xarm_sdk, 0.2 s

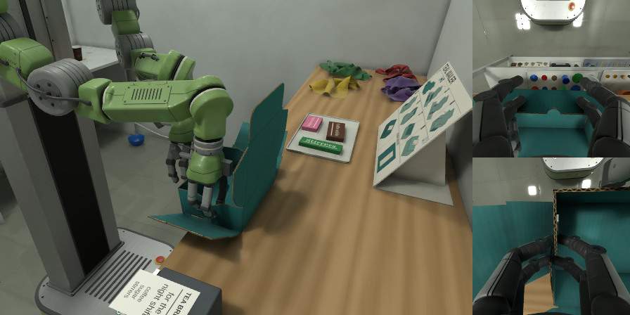R 513 -129 843, 0 -7 -100, 2 100 -7, 0, tips 18 1 143, 18 15 145, -18 7 141, -18 -7 141. L 410 -12 858, 11 0 -99, 2 100 0, 90, tips 19 53 146, 18 -53 147, -18 -53 147, -18 53 147. Base. Camera 783 -632 1317, -32 80 -51, 92 39 2
right.set_servo_cartesian([513.0, -128.9, 842.9, -176.0, 0.0, 178.7])
right.set_gripper_position(0)
right.move_thumb(18.3, 1.0, 142.6)
right.move_index(18.4, 15.0, 144.6)
right.move_middle(-18.4, 7.2, 140.7)
right.move_ring(-18.4, -7.4, 140.9)
left.set_servo_cartesian([410.0, -12.2, 857.7, 179.9, 6.1, 178.7])
left.set_gripper_position(604)
left.move_thumb(18.5, 52.9, 146.4)
left.move_index(18.4, -52.7, 146.8)
left.move_middle(-18.4, -52.9, 146.6)
left.move_ring(-18.4, 52.9, 146.9)
base.move(0.0, 0.0, 0.0)

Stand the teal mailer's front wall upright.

right.set_servo_cartesian([513.0, -128.8, 841.5, -176.0, -0.2, 178.7])
right.move_thumb(18.4, 10.7, 137.3)
right.move_index(18.4, 4.6, 141.0)
right.move_middle(-18.4, 0.1, 137.7)
right.move_ring(-18.4, -0.1, 137.6)
left.set_servo_cartesian([410.2, -12.2, 857.6, 179.9, 6.0, 178.8])
left.set_gripper_position(607)
left.move_thumb(18.6, 53.4, 146.3)
left.move_index(18.4, -53.1, 146.8)
left.move_middle(-18.4, -52.7, 145.9)
left.move_ring(-18.4, 52.3, 146.8)
base.move(0.0, -0.1, 0.0)
